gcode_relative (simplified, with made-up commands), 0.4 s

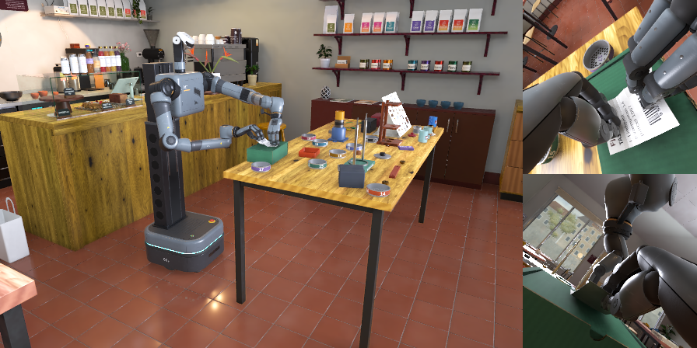R 579 -10 109, 82 -2 -57, 57 -1 82, 0, tips 16 41 123, 24 55 124, 6 56 125, -13 48 119. L 655 -5 90, 3 20 -98, -20 96 19, 0, tips 16 -39 124, 24 -48 123, 6 -50 124, -13 -52 121. Base. Camera 1481 -1943 615, -40 86 -32, 91 42 0

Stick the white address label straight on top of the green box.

T1 G91 G1 X3.1 Y-0.1 Z3.0 A0.0 B0.0 C0.0 S19.9
T1 M100 (thumb) 0.1 -17.9 0.6
T1 M100 (index) 1.2 13.7 1.3
T1 M100 (middle) 0.0 11.3 0.3
T1 M100 (ring) -1.2 13.6 0.9
T2 G91 G1 X0.2 Y0.2 Z-0.5
T2 M100 (thumb) 0.0 0.1 -0.9
T2 M100 (index) -0.3 -1.0 -0.7
